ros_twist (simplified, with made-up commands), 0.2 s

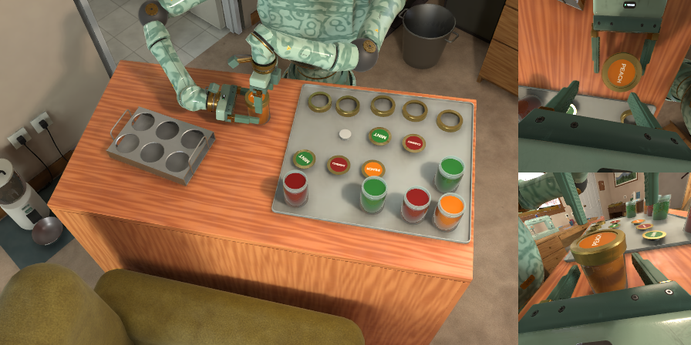R 494 -103 51, -9 99 -14, 100 9 1, 94. L 520 -70 132, 6 -6 -100, -99 9 -6, 89. Base. Camera 1493 249 1297, -51 -20 -84, -23 97 -9

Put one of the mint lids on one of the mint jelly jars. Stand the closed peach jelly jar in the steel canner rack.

right_twist: {linear: {x: 0.000, y: 0.004, z: 0.017}, angular: {x: -0.41, y: -0.03, z: 0.04}}
right_gripper: {position: 0.094}
left_twist: {linear: {x: 0.137, y: 0.174, z: -0.002}, angular: {x: -0.39, y: -0.24, z: 1.68}}
left_gripper: {position: 0.089}
cmd_vel: {linear: {x: 0.000, y: 0.000}, angular: {z: 0.00}}
